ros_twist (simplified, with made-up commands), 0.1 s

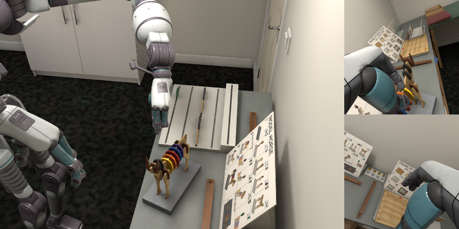R 600 -479 533, 1 0 -100, 100 0 1, 119, tips 21 -14 152, 30 130 154, 6 130 155. L 673 -11 261, -4 -23 -97, -50 85 -18, 5, tips 22 -40 153, 24 -76 155, 9 -55 93. Base. Camera 1032 -919 1152, -24 72 -65, 95 30 -2

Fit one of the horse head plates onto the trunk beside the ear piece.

right_twist: {linear: {x: 0.000, y: 0.000, z: 0.000}, angular: {x: 0.00, y: 0.00, z: 0.00}}
right_gripper: {position: 0.119}
right_thumb: {thumb_x: 0.000, thumb_y: 0.000, thumb_z: 0.000}
right_index: {index_x: 0.000, index_y: 0.000, index_z: 0.000}
right_middle: {middle_x: 0.000, middle_y: 0.000, middle_z: 0.000}
left_twist: {linear: {x: 0.010, y: 0.145, z: -0.071}, angular: {x: -0.14, y: 0.13, z: 0.83}}
left_gripper: {position: 0.005}
left_thumb: {thumb_x: 0.000, thumb_y: 0.000, thumb_z: 0.000}
left_index: {index_x: 0.000, index_y: 0.000, index_z: 0.000}
left_middle: {middle_x: 0.000, middle_y: 0.000, middle_z: 0.000}
cmd_vel: {linear: {x: 0.000, y: 0.000}, angular: {z: 0.00}}
